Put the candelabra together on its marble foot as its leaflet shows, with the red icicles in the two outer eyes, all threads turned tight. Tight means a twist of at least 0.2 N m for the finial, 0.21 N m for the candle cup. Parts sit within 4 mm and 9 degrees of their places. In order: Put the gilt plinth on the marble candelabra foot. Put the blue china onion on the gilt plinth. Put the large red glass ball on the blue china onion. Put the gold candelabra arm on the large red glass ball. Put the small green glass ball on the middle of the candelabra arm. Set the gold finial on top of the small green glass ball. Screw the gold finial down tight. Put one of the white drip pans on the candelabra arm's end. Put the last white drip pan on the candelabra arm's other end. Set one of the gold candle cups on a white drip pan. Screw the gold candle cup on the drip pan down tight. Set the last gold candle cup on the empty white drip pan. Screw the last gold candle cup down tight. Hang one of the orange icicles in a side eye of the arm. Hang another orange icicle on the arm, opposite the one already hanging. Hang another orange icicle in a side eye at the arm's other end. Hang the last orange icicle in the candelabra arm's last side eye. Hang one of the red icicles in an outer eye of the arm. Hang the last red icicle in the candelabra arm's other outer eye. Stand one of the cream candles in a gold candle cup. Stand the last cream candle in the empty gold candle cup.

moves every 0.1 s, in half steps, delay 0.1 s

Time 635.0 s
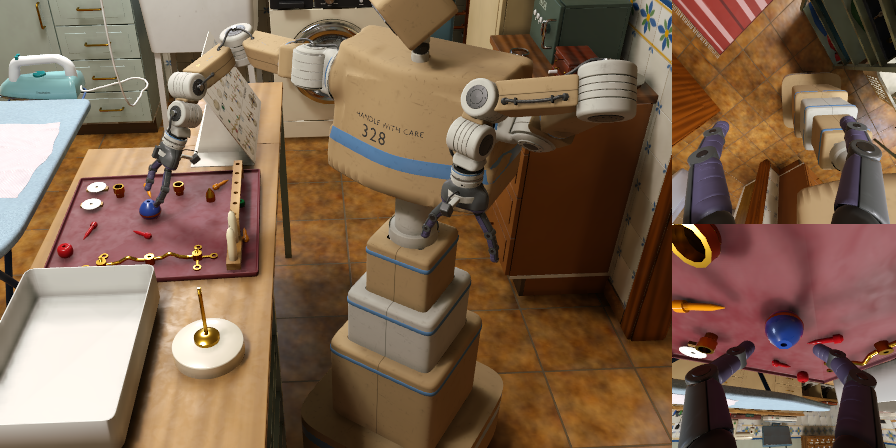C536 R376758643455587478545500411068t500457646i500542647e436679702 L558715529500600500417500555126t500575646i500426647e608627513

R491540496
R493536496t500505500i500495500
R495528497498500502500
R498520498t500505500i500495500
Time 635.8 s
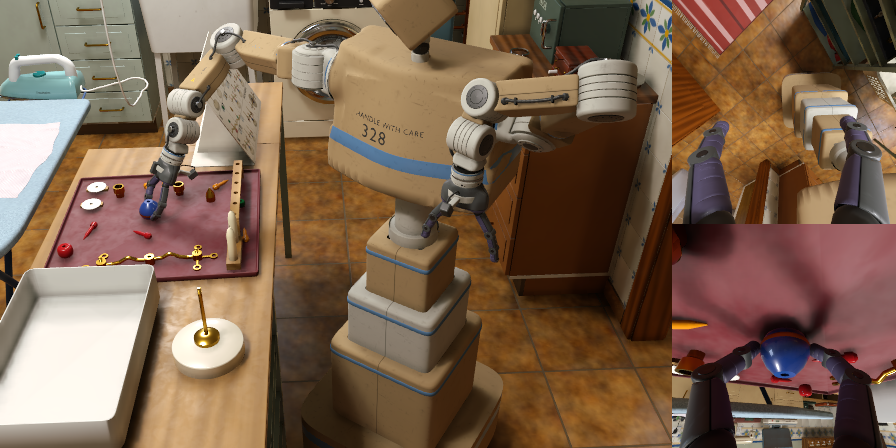C536 R373768642455586477545499411052t500466646i500535647e431677698 L558715529500600500417500555126t500575646i500426647e608627513

Rt500505500i500499500
Rt500506499i500491499
R502492500t500512497i500481496
R502474498t500517495i500473492
R505452495500498500500
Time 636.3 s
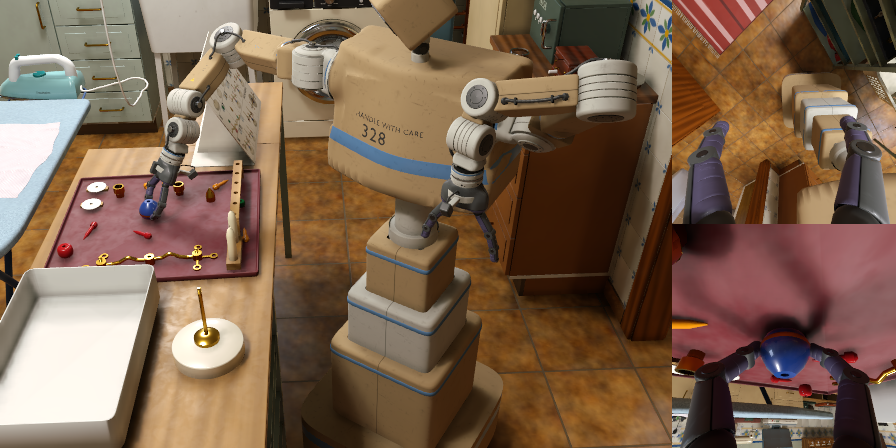C536 R373768642455586477545499411048t500468646i500533647e431677698 L558715529500600500417500555126t500575646i500426647e608627513

R516440471499488504500t500518495i500473492
R530438443497478505500
R541452415496466507500
R548466398494460509500
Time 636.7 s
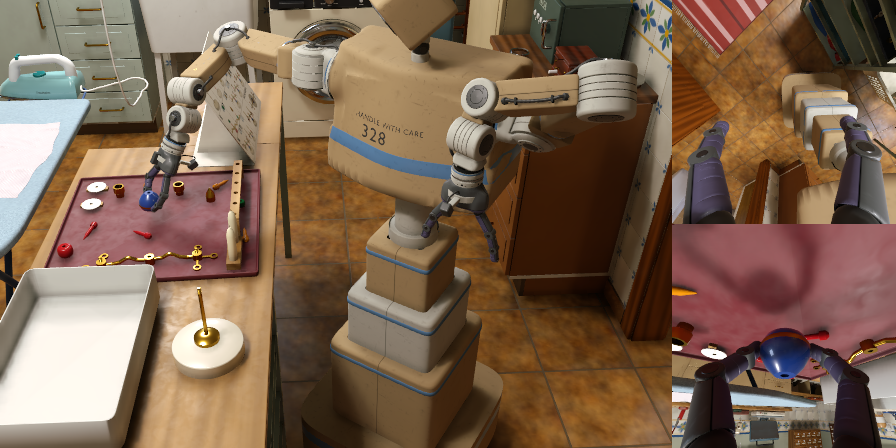C536 R377757634456585471554500416047t500469646i500533646e433677700 L558715529500600500417500555126t500575646i500426647e608628513

R553474386494458507500
R553474384495462505500
R551472384495468503500
R551470386496472501500
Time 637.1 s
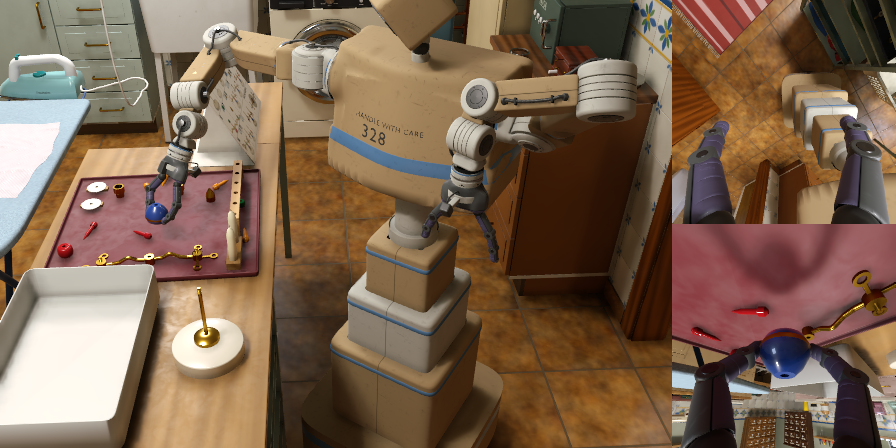C536 R387752610462582457575500434047t500469646i500533646e427675693 L558715529500600500417500555126t500575646i500426647e608627513

R548468389498478502500
R549464386500482500500e450480399
R546464387500484498500e458472391
R547462385500486498500e467464383
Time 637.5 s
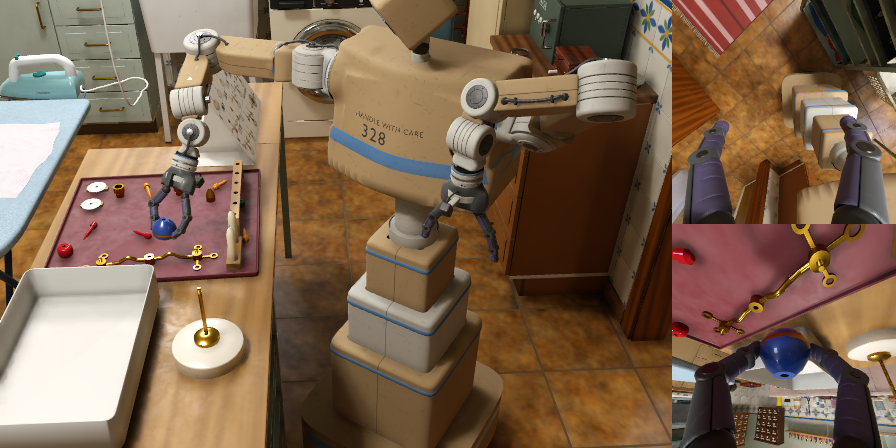C536 R397746586468581451584500446047t500469646i500533646e417673676 L558715529500600500417500555126t500575646i500426647e608627513

R548460388502488498500
R550456388502488498500
R552454390502488498500
R552452390504488499500
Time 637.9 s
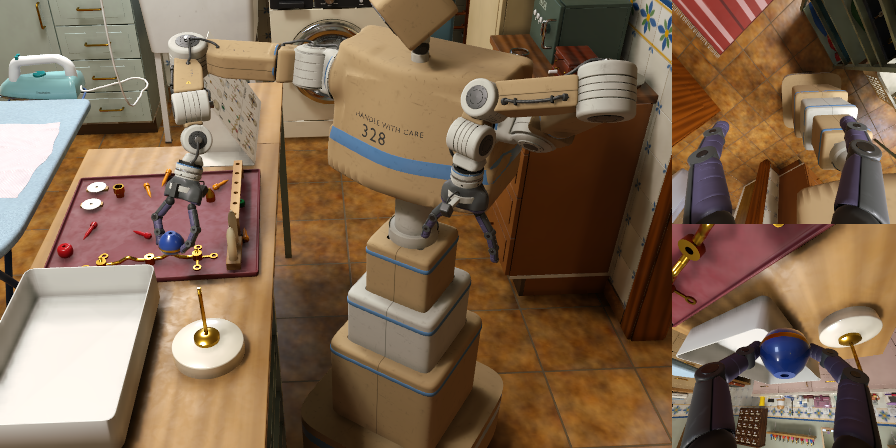C536 R408737560475583449589500455047t500469646i500533646e412664646 L558715529500600500417500555126t500575646i500426647e608627513

R551450392504490499500
R553446393504490499500e535458383
R555444393504490499500
R552448399504490499500
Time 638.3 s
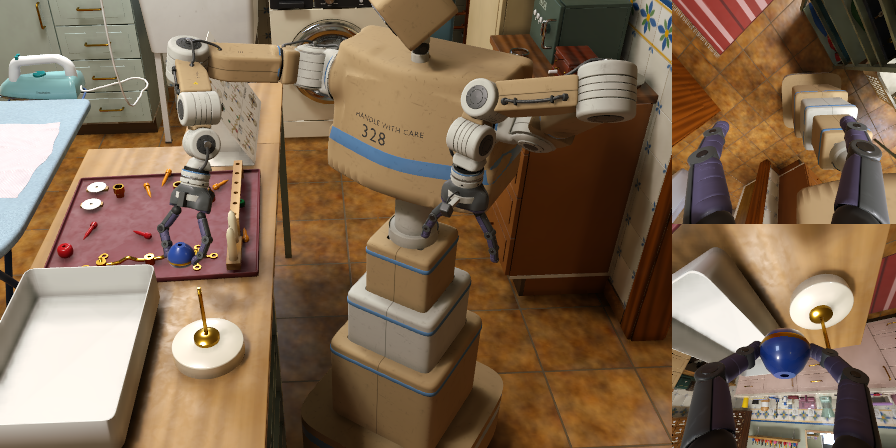C536 R417728540479585451592500461047t500469646i500533646e416658627 L558716529500600500417500555126t500575646i500426647e608627513

R551458402504490499500
R547470414502492498500
R533490440500494500500
R519506467500496500500
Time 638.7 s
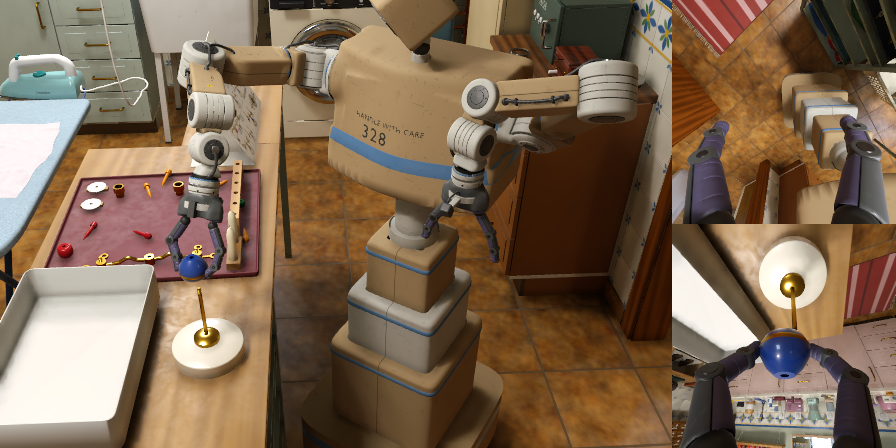C536 R427721520484586452594500467047t500469646i500533646e427653607 L558716529500600500417500555126t500575646i500426647e608627513

R507508487
hold
hold
hold
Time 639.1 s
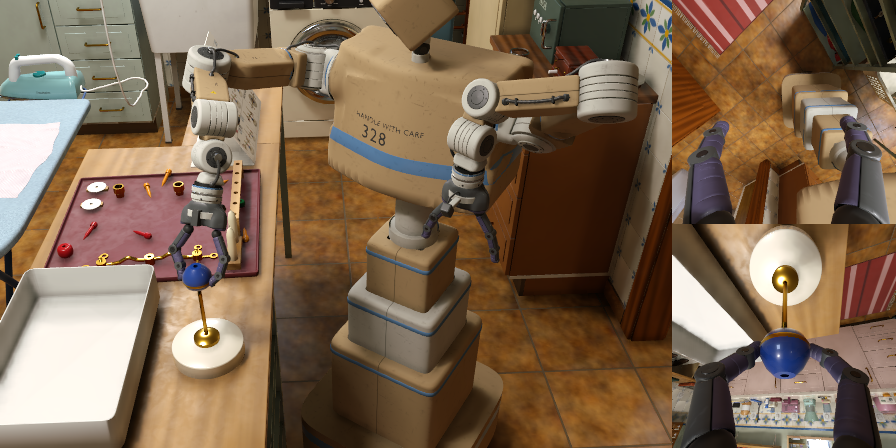C536 R429723517484587453595500468047t500469646i500533646e431654602 L558716529500600500417500555126t500575646i500426647e608627513

hold
R501498504
R499498506
hold
hold
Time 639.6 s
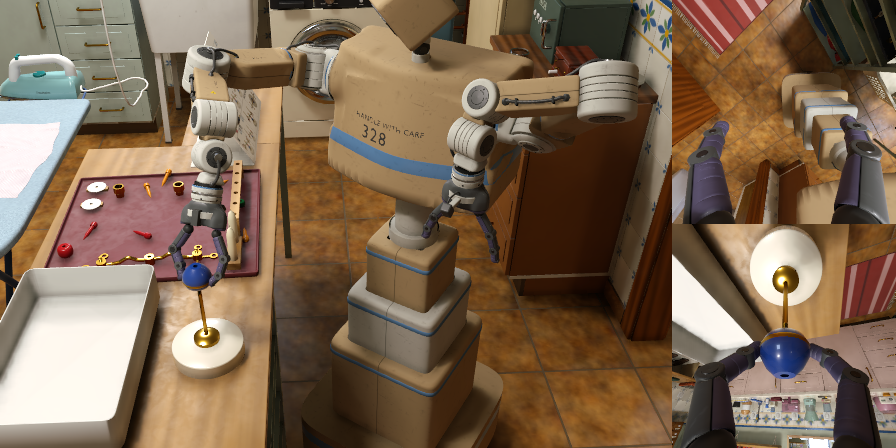C536 R428723517484586452595500468047t500469646i500533646e430654603 L558716529500600500417500555126t500575646i500426647e608627513

hold
R504500503502500500500
R504504503
R504506503502500498500
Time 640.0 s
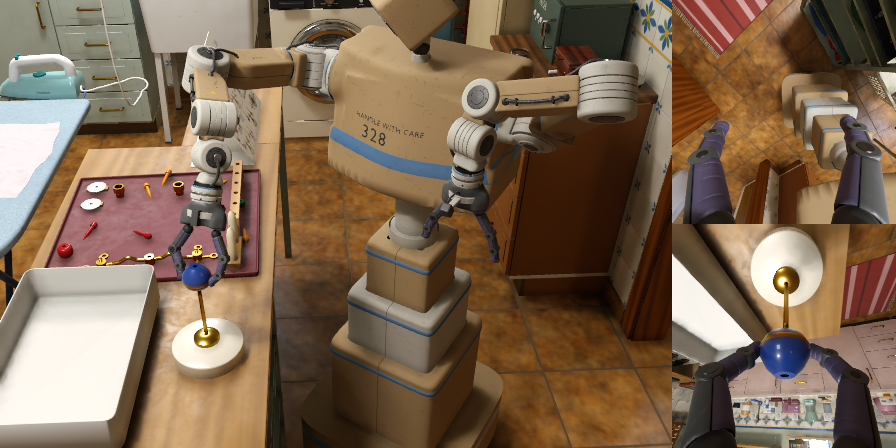C536 R429724517484587453595500468047t500469646i500533646e430654602 L558716529500600500417500555126t500575646i500426647e608627513

R502504502
R502502502
R502502502
R501502504
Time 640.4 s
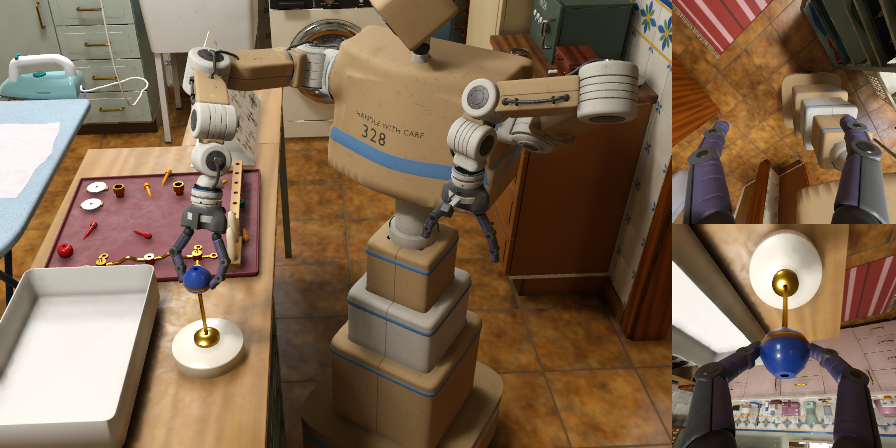C536 R429725517485587454595500468047t500469646i500533646e431655602 L558716529500600500417500555126t500575646i500426647e608627513

R501502504
hold
R502498502
hold
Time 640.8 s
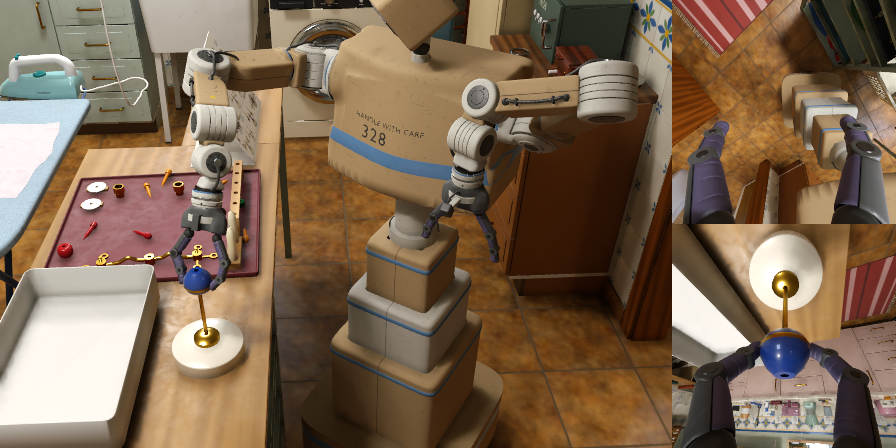C536 R429726517485587454595500468047t500469646i500533646e430655602 L558716529500600500417500555126t500575646i500426647e608627513

hold
R502514502
R502534502
R500552502
R502560502e503532486
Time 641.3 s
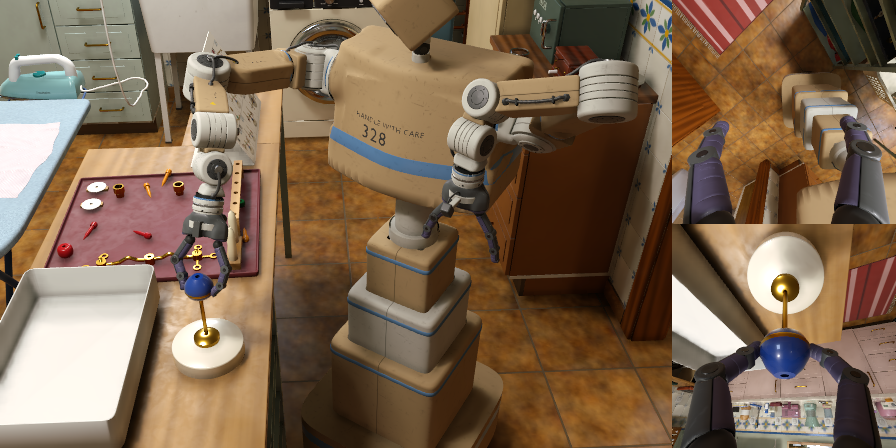C536 R429731517485587454595500468047t500469646i500533646e430658602 L558716529500600500417500555126t500575646i500426647e608627513

R502564502
R501564504
R501564504
R501560504
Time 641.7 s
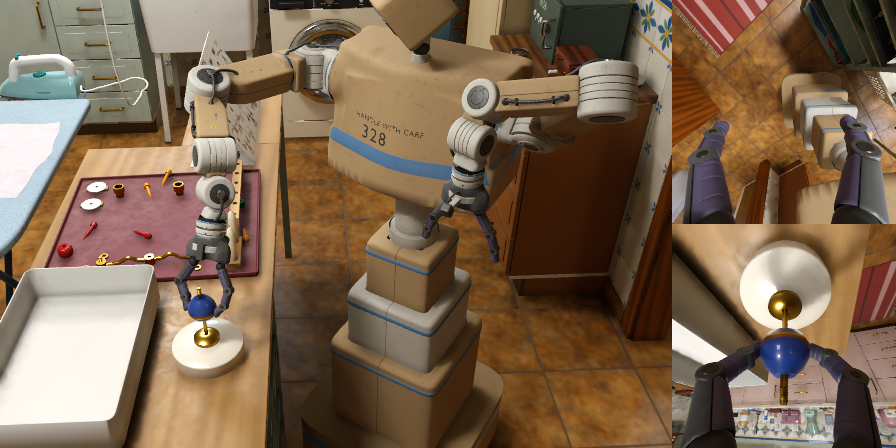C536 R429745517485587454595500468047t500469646i500533646e430665600 L558716529500600500417500555126t500575646i500426647e608627513

R502550502
R502534502
R502520502
R502512502
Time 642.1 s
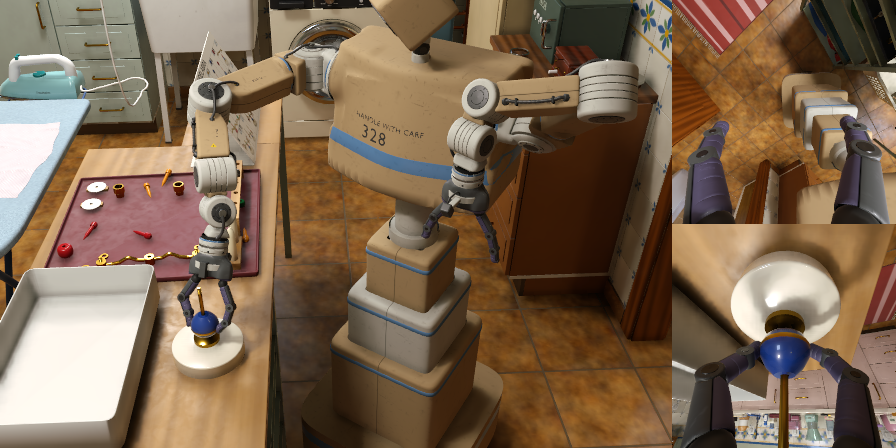C536 R429756517485587454595500468047t500469646i500533646e430672599 L558716529500600500417500555126t500575646i500426647e608627513

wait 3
Rt500509498i500486497
Rt500499500i500499500
Rt500498500i500502500
Rt500496500i500504500
Rt500489500i500510500
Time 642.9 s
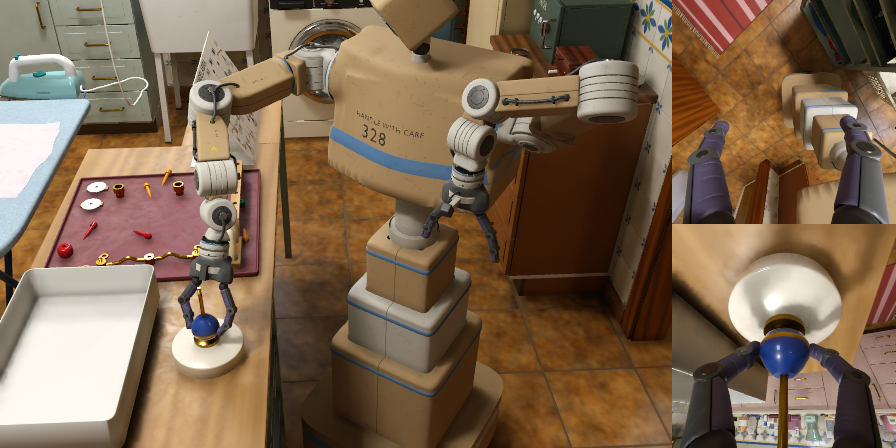C536 R429756517485587454595500468052t500466646i500535647e430673599 L558716529500600500417500555126t500575646i500426647e608627513

Rt500489500i500510500
Rt500493500i500506500
hold
R503486507i500499500
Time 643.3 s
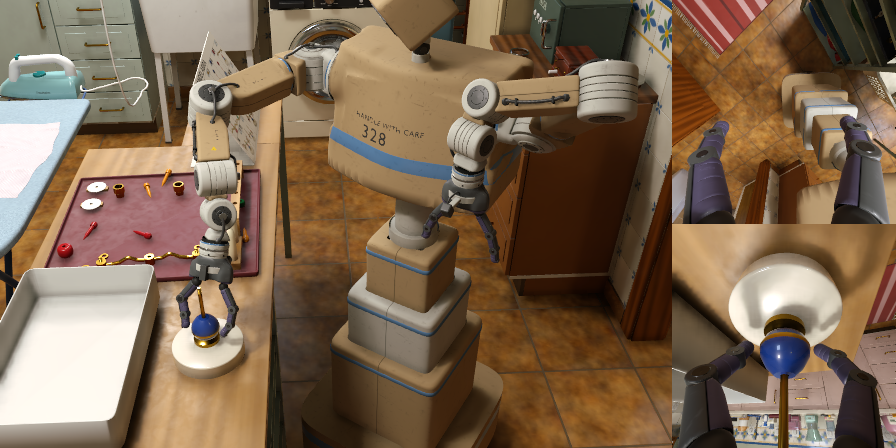C536 R429756517485587454595500468070t500456646i500543647e430673599 L558716529500600500417500555126t500575646i500426647e608627513

R504468511
R499450524500506502500t500511500i500489500
R488436547500516502500t500504500i500494500e480456528
R471438570498530502500t500503500i500496500
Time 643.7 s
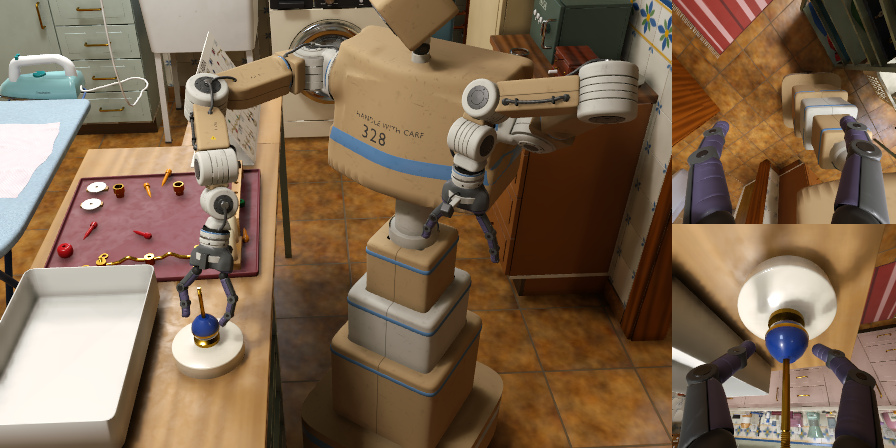C536 R428748522482587454593501464058t500463646i500537647e427667604 L558716529500600500417500555126t500575646i500426647e608627513

R457452589496542501500t500505500i500495500
R442464598495546503500t500508499i500490499
R432470600495548503500t500504500i500496500
R426476591497542504500t500505499i500492499e476482554
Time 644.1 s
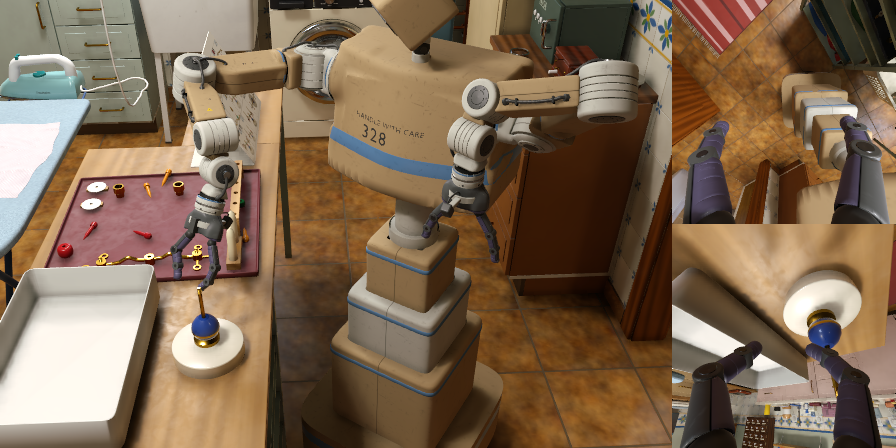C536 R418740538468585458580500440047t500467646i500531646e421663613 L558716529500600500417500555126t500575646i500426647e608627513

R417478583497536504500t500499500i500502500
R410482579499532504500
R404486576499528504500
R404490570500524502500
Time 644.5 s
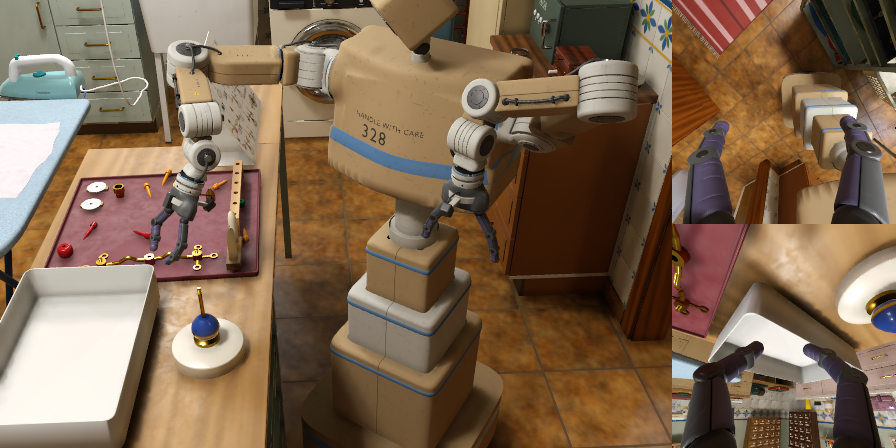C536 R397736557456583466561500421047t500467646i500531646e415661630 L558716529500600500417500555126t500575646i500426647e608627513

R402494567500520502500
R400500565499520504500
R402508565499520504500e494510546
R402516567499520506500e496514540
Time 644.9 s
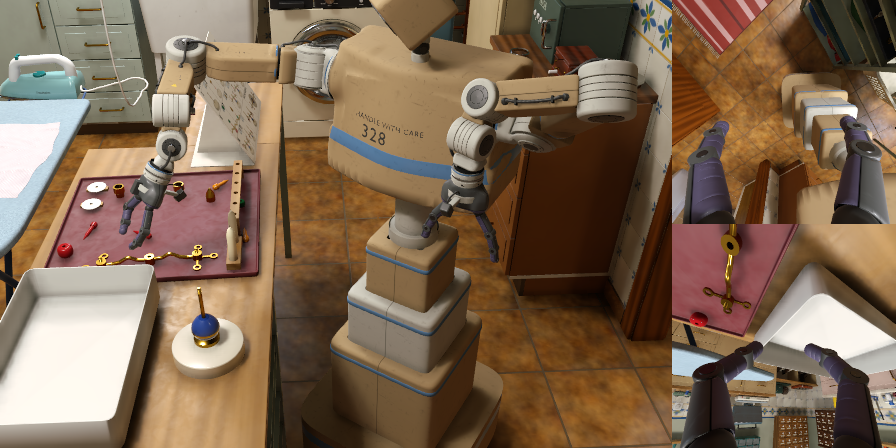C536 R376737571451582472549500413048t500467646i500532646e412663642 L558715529500600500417500555126t500575646i500426647e608627513

R404522568499520506500e497520534
R408530568497520505500e496522528
R410538569497520505500
R412542567496520507500
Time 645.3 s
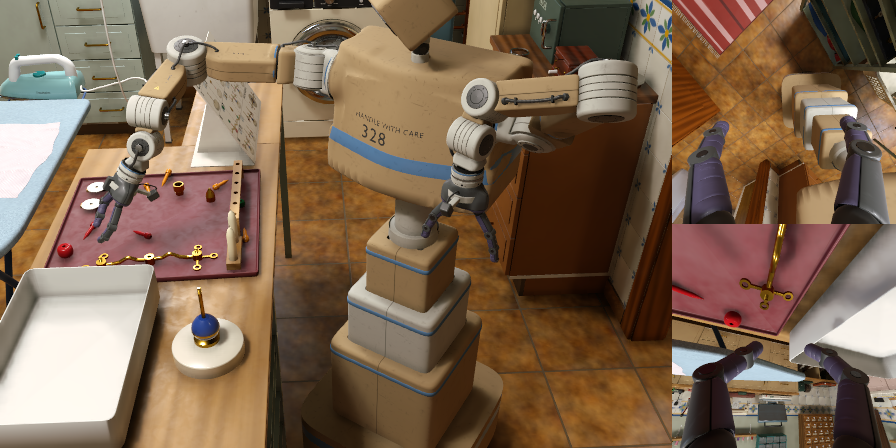C536 R358742584445581478537500407048t500467646i500532646e412666648 L558715529500600500417500555126t500575646i500426647e608627513

R415546566498518508500
R422546561498518508500
R429546555498516508500
R445540539499512506500
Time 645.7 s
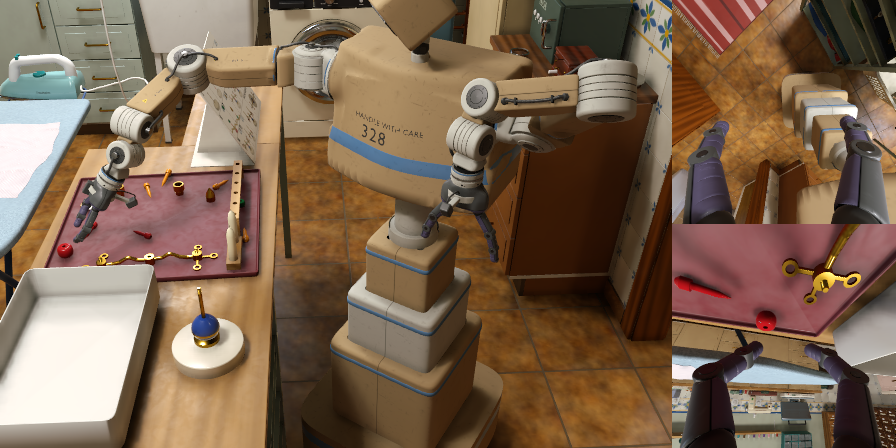C536 R340752597440578485524500403048t500467646i500532646e411672649 L558715529500600500417500555126t500575646i500426647e608627513

R464530525499508504500
R481518510
hold
hold
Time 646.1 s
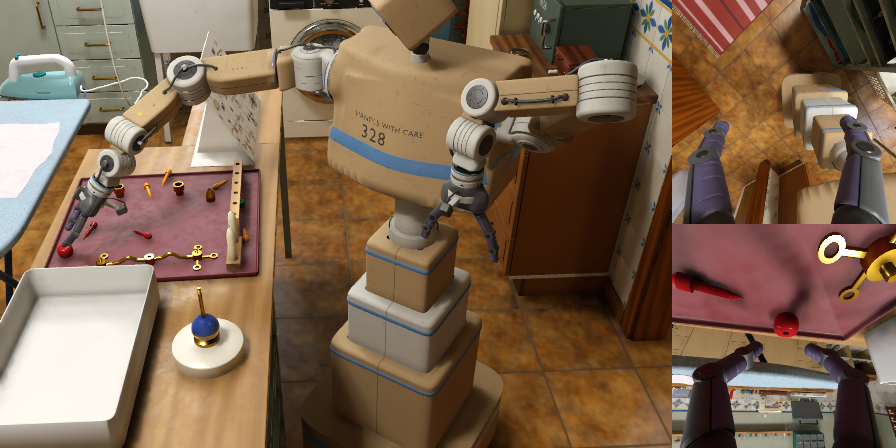C536 R332759602437577488520501402048t500467646i500532646e412678645 L558715529500600500417500555126t500575646i500426647e608627513

hold
hold
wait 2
R507496497
hold
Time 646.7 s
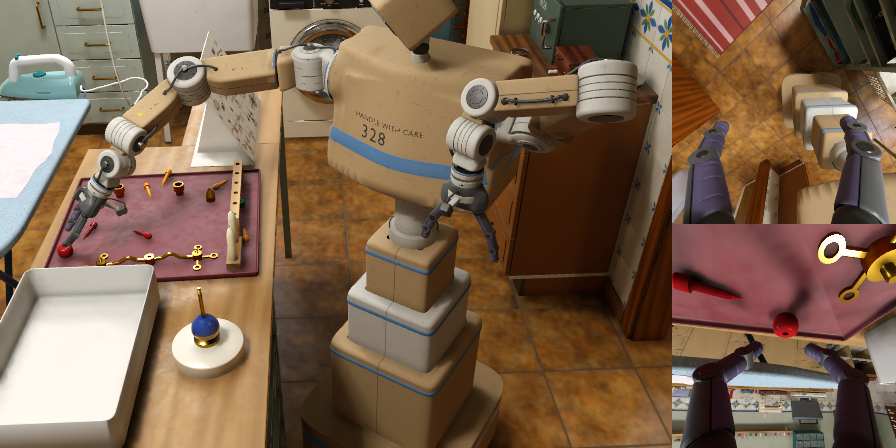C536 R332759602437577488520500402048t500467646i500532646e412678645 L558715529500600500417500555126t500575646i500426647e608627513

hold
hold
R496512501
R492530500
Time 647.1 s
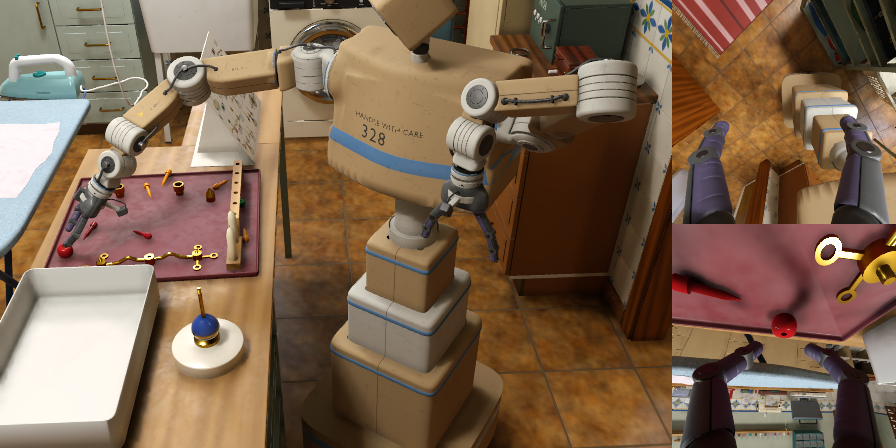C536 R332760601437577488520500402048t500467646i500532646e412679644 L558715529500600500417500555126t500575646i500426647e608627513

R490538498
R490536498t500505500i500496500
R492528498
R496518499i500496500
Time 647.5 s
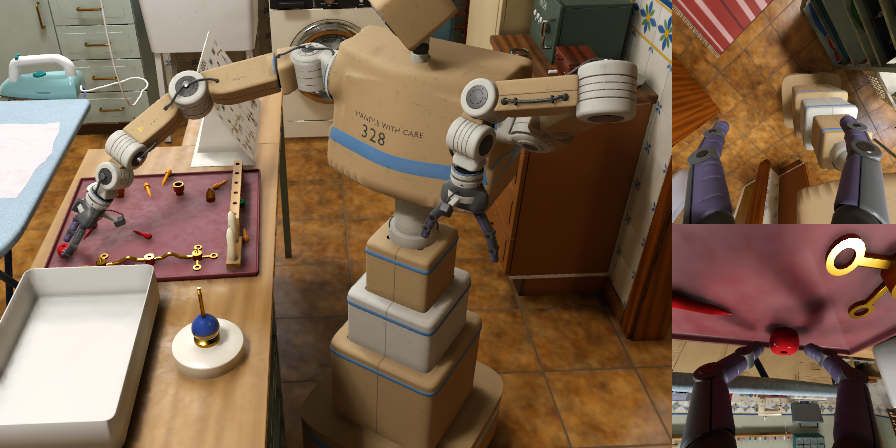C536 R329768601438577488520500402043t500471646i500530646e414686637 L558715529500600500417500555126t500575646i500426647e608627513

R500506500t500505500i500496500
Rt500505500i500496500
Ri500496500
Rt500505500i500496500
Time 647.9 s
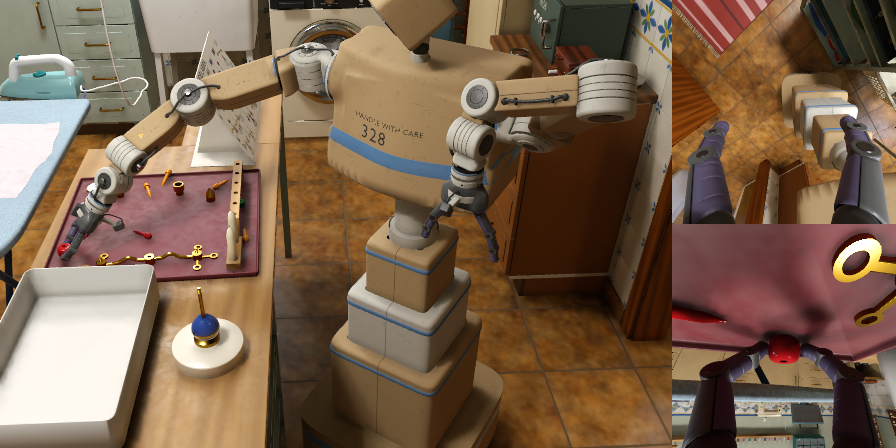C536 R329770601437577488520500402034t500476646i500526646e414688636 L558715529500600500417500555126t500575646i500426647e608627513

Rt500501500i500500501
Rt500506498i500491498
Rt500512496i500482494
Rt500516494i500475490
R504494503i500476491
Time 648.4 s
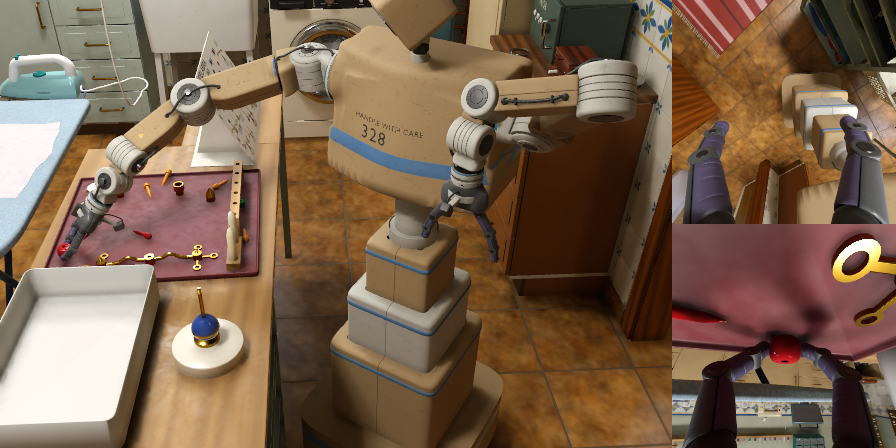C536 R329770601437577488520500402031t500477646i500525647e414688636 L558715529500600500417500555126t500575646i500426647e608627513

Rt500516494i500476491
R504494503
hold
hold
R504474501
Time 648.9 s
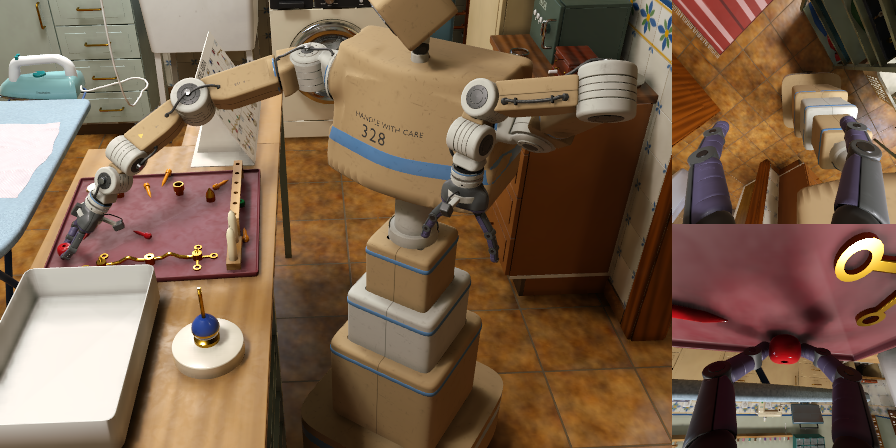C536 R329769601437577488520500402029t500478645i500524646e414687636 L558715529500600500417500555126t500575646i500426647e608627513

R508452500
R524432485500494500500e489444530
R544426466500486500500e489440532
R566432447500480500500
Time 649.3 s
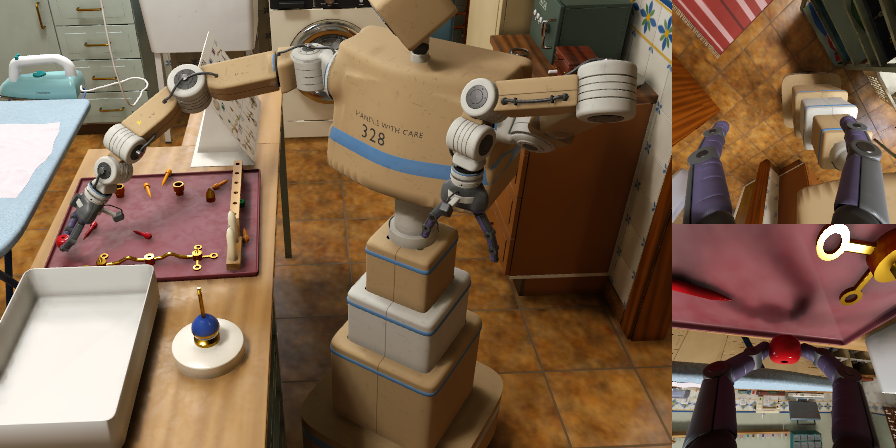C536 R332760599437577486523500403029t500478645i500524646e412681641 L558715529500600500417500555126t500575646i500426647e608627513

R583444436500474500500
R591452427500472500500
R589454425500472500500
R589456425500472500500e500474490
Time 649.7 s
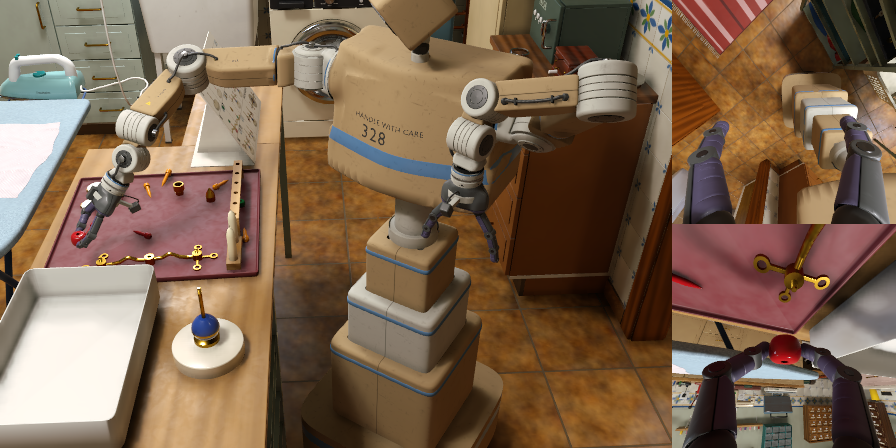C536 R348749585440576475540501408029t500478645i500524646e411672648 L558715529500600500417500555126t500575646i500426647e608627513

R592458423498472500500
R592460421500474498500
R592462421500474498500
R592462421500474498500
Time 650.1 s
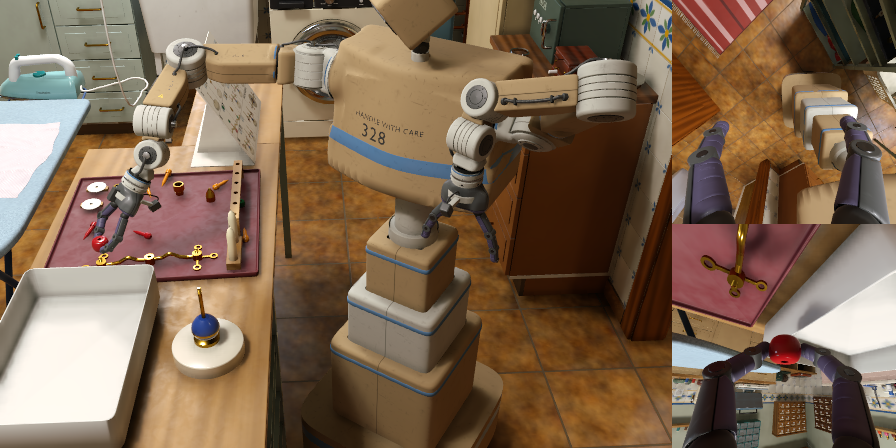C536 R366741568446576464556501417029t500478645i500524646e412667646 L558716529500600500417500555126t500575646i500426647e608627513

R592462423500474498500e506478450
R594462422500474498500e510470441
R591464425500476498500e513476439
R594464424502476498500e517480438
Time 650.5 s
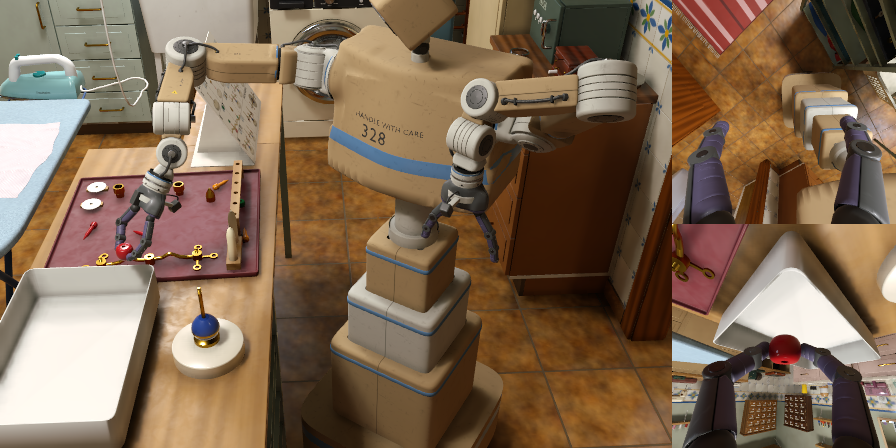C536 R385734552454577455570500429029t500478645i500524646e413663637 L558715529500600500417500555126t500575646i500426647e608627513

R594464424502474498500e521478439
R593462426500472500500
R591462429500472500500
R595460428498470500500
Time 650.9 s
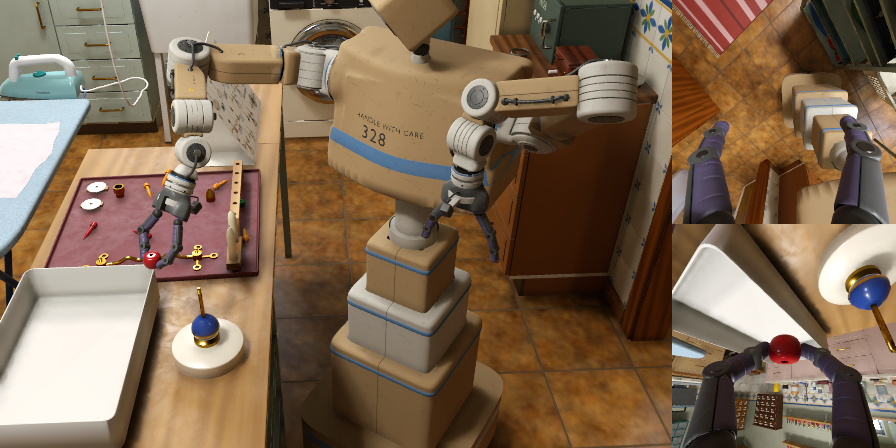C536 R404727536464577448583501443029t500478645i500524646e417658625 L558716529500600500417500555126t500575646i500426647e608627513

R593464430498470500500
R589474437498472500500
R575486446498476500500e528490453
R555504463498482500500e520500465
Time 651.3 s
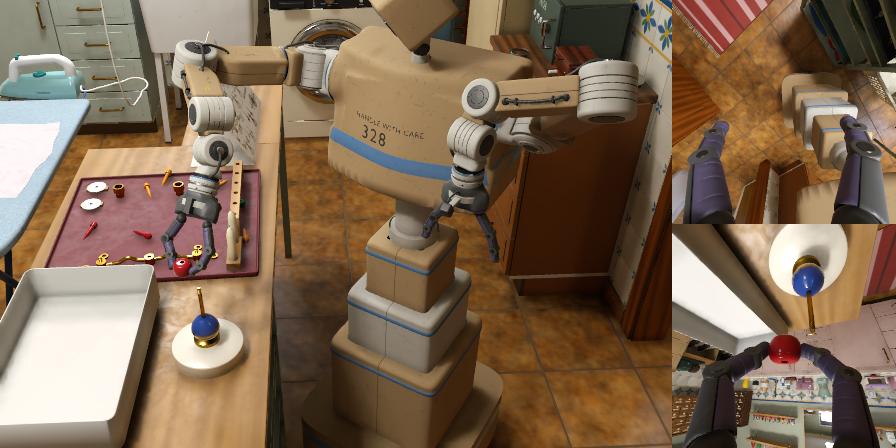C536 R425722520476577441593500463029t500478645i500524646e424655612 L558716529500600500417500555126t500575646i500426647e608627513

R531514480498488500500
R511514494
hold
hold
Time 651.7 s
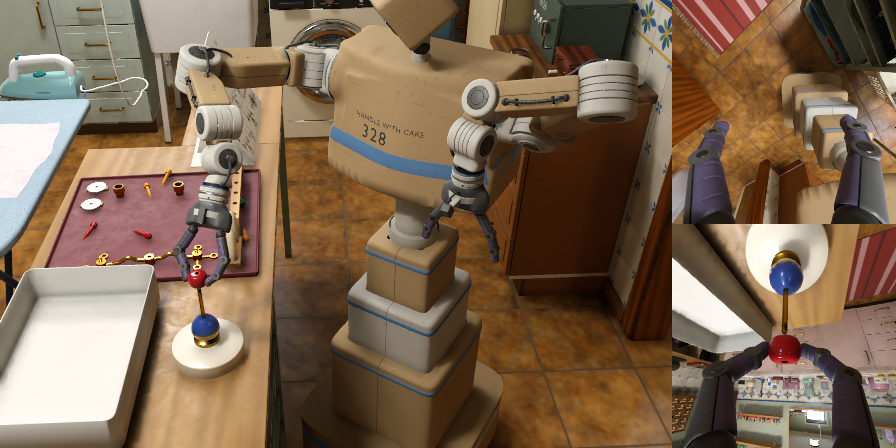C536 R429724517479577439595500468029t500478645i500524646e425656609 L558716529500600500417500555126t500575646i500426647e608627513

hold
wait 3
R499498504
hold
hold
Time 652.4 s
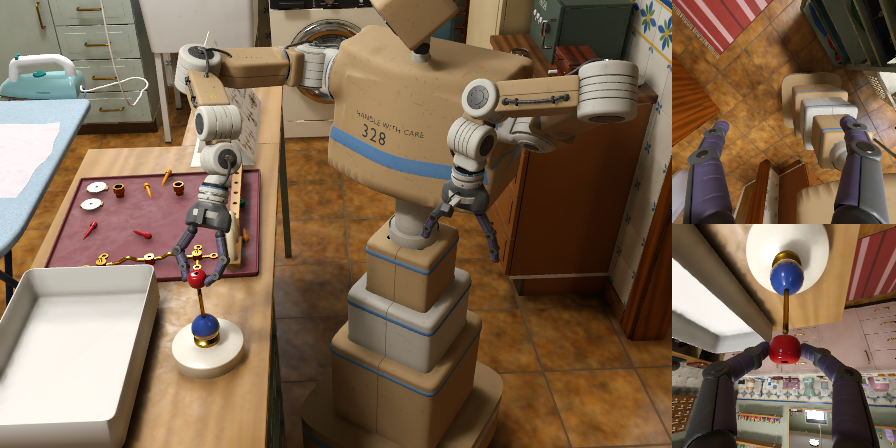C536 R428724517479577439595500468029t500478645i500524646e425656610 L558716529500600500417500555126t500575646i500426647e608627513

hold
R504500503500500502500
R504504503496500501500
R504506503496500501500
R502506502496500501500
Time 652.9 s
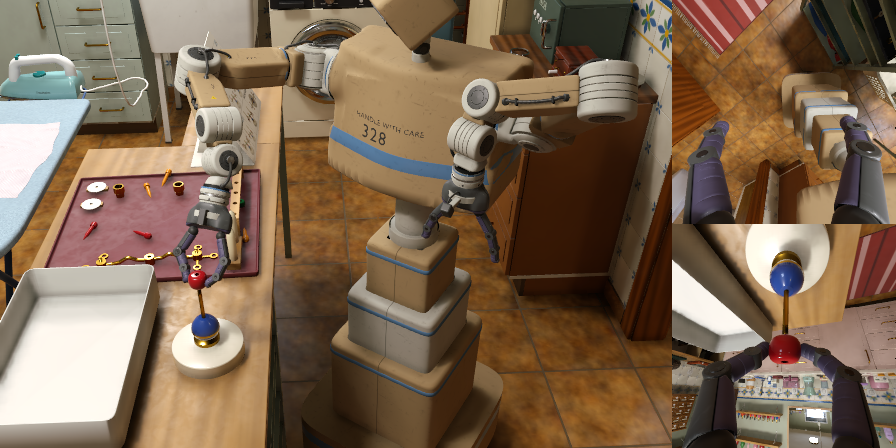C536 R429725517479576438595500468029t500478645i500524646e424657610 L558716529500600500417500555126t500575646i500426647e608627513

R502504502
R502502502
R502502502
R502502502
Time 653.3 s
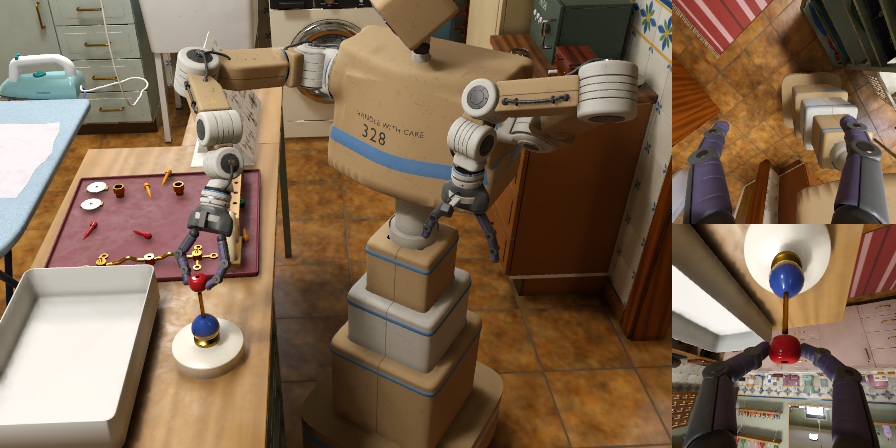C536 R429727517479575437595500468029t500478645i500524646e424658610 L558716529500600500417500555126t500575646i500426647e608627513

hold
hold
R502518502
R500540502
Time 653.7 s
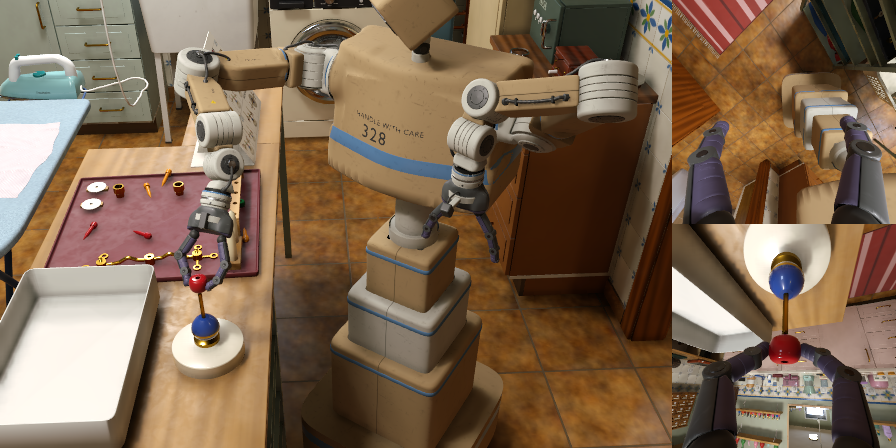C536 R429727517479575437595500468029t500478645i500524646e424658610 L558716529500600500417500555126t500575646i500426647e608627513

R499558504
R501562504
R501556504
R501542504
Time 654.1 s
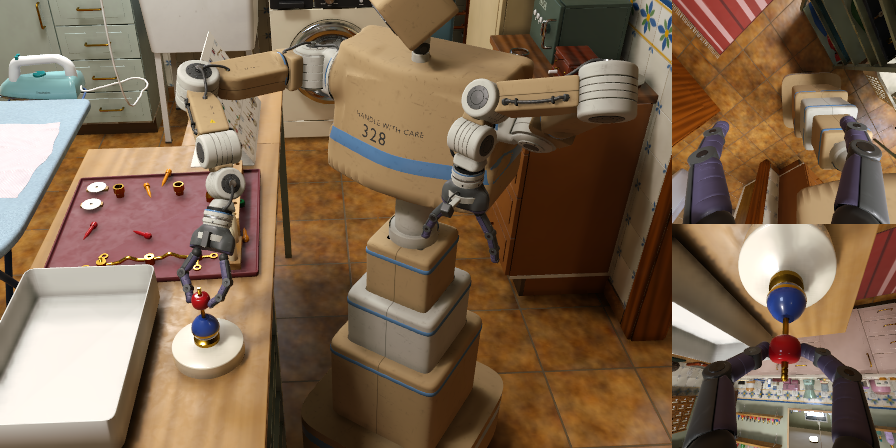C536 R429741517479575437595500468029t500478645i500524646e423667609 L558716529500600500417500555126t500575646i500426647e608627513

R501526504
R502516502
hold
R502500502
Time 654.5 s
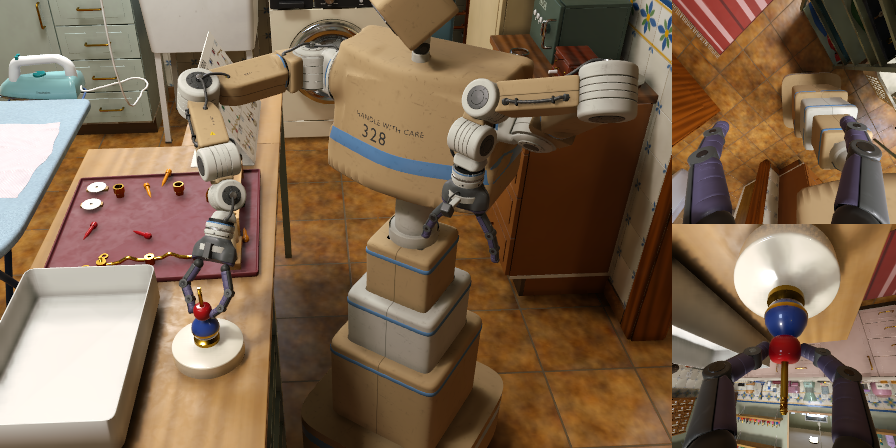C536 R429746517479575437595500468029t500478645i500524646e423670609 L558716529500600500417500555126t500575646i500426647e608627513

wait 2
Rt500508498i500487497
Rt500501500i500499500
Rt500498500i500502500
Rt500496500i500504500
Rt500492500i500507500
Rt500491500i500507500
Rt500494500i500504500
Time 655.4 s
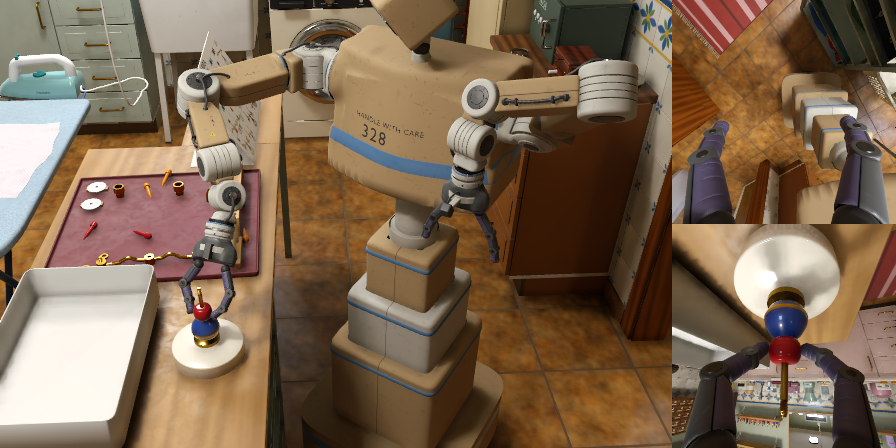C536 R429746517479575437595500468038t500473646i500528646e423670609 L558716529500600500417500555126t500575646i500426647e608627513

hold
R503486507
R505466513e497474504
R497454532502504500500t500505500i500495500
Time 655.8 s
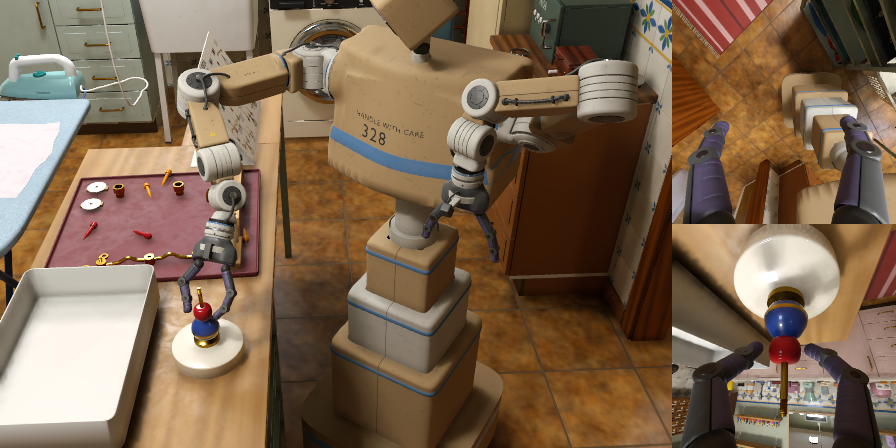C536 R429744518479575437595500468048t500467646i500532646e423668609 L558716529500600500417500555126t500575646i500426647e608627513

R482456557504512499500
R463474580505520497500
R447498597507528497500t500504500i500495500
R439516606509532498500t500504499i500494499
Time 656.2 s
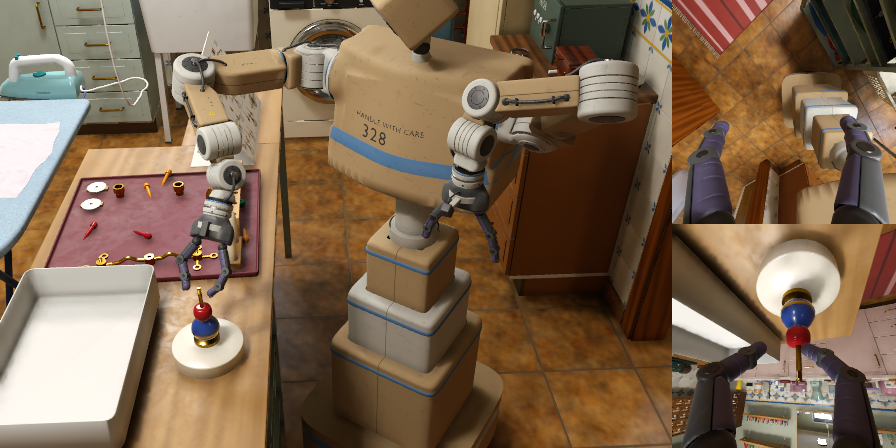C536 R425737528475576440592500461039t500472646i500528646e420663616 L558716529500600500417500555126t500575646i500426647e608627513

R434524609509532496500t500502500i500497500e477502561
R434524609507530495500t500505499i500492498
R437522607507528495500t500499501i500501501
R438524608507528495500t500499501
